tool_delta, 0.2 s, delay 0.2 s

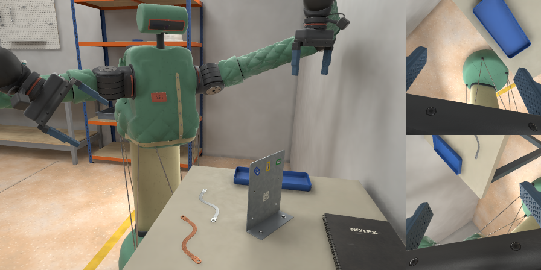R -272 159 648, 74 62 28, -57 79 -24, 110. L 333 51 883, 0 100 0, -91 0 -41, 110. Camera 409, 0 28 96, 100 0 0

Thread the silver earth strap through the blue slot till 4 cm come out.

R515469535500494494500 L500500501500500500500
